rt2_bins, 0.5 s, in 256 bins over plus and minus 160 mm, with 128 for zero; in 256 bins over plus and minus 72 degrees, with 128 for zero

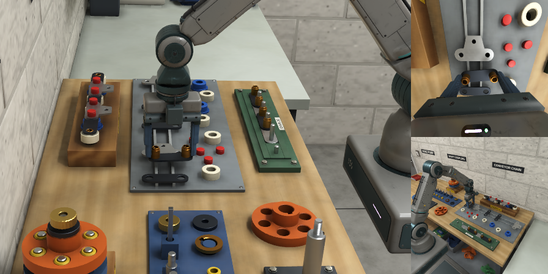R 582 8 45, 0 -1 -100, -100 -9 0, 81. Base. Camera 643 1259 698, -9 -89 -44, -100 8 5

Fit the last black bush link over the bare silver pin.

0 54 99 147 129 129 194 89 128 128 128
